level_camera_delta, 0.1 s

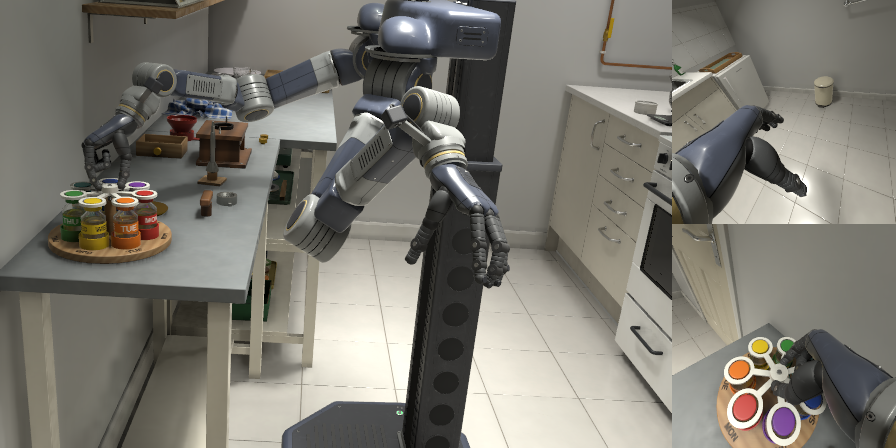R -408 426 1337, 18 91 -37, -89 -1 -45, 16, tips 15 25 124, 15 67 126, 7 45 65, -10 42 58, -22 41 52. L 172 361 878, -21 91 -36, -68 12 72, 96, tips 15 12 123, 21 -106 124, 4 -106 125, -13 -107 122, -28 -104 102. Base. Camera 546, 2 34 94, 100 -7 0

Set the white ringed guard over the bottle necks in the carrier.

R499505500500500500485t501506499i501493499m500500500r500500499l501500500 L500500500 B500500500
